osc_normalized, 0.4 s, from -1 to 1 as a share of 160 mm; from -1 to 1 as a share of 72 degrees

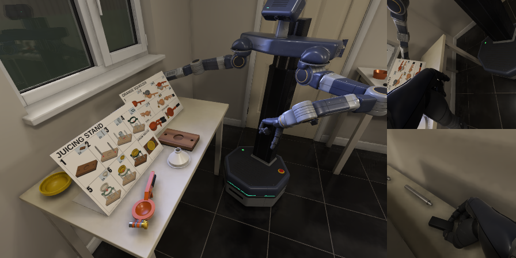R 564 -681 14, 37 37 -86, 71 -71 0, 8, tips 16 30 124, 16 63 125, 7 44 67, -10 40 60, -21 39 54. L 411 208 115, 26 -17 -95, 55 84 0, 70, tips 15 11 123, 15 -105 124, 6 -43 74, -10 -40 66, -21 -39 59. Base. Camera 1134 510 671, -55 -62 -57, -73 68 -3

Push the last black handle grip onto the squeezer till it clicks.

[-0.117, -0.040, 0.096, 0.001, 0.002, -0.006, 1.00, -0.001, -0.041, 0.014, -0.007, 0.041, 0.014, 0.001, 0.007, -0.017, 0.001, 0.005, -0.010, -0.003, 0.009, -0.016, 0.000, 0.000, 0.000, 0.000, 0.000, 0.000, -0.47, 0.000, 0.000, 0.000, 0.000, 0.000, 0.000, 0.000, 0.000, 0.000, 0.000, 0.000, 0.000, 0.000, 0.000, 0.000, 0.000, 0.000, 0.000]
